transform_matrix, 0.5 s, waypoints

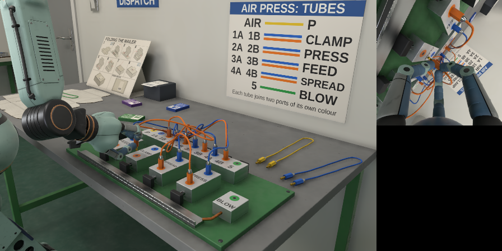R 146 -480 90, 90 -3 -44, 44 3 90, 10, tips 0 -19 147, 9 4 144, -9 3 144. Base. Camera -435 -1025 406, 79 51 -34, 54 -84 0
matrix: 0.009 0.444 0.896 0.146 0.999 0.034 -0.026 -0.480 -0.042 0.895 -0.444 0.090; gripper: 0.010; thumb: 0.000 -0.019 0.147; index: 0.009 0.004 0.144; middle: -0.009 0.003 0.144
base: 0.000 0.000 0.000

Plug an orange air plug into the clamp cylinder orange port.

matrix: 0.010 0.445 0.896 0.145 0.999 0.032 -0.027 -0.480 -0.041 0.895 -0.444 0.079; gripper: 0.000; index: -0.001 0.002 0.139; middle: 0.003 0.001 0.137
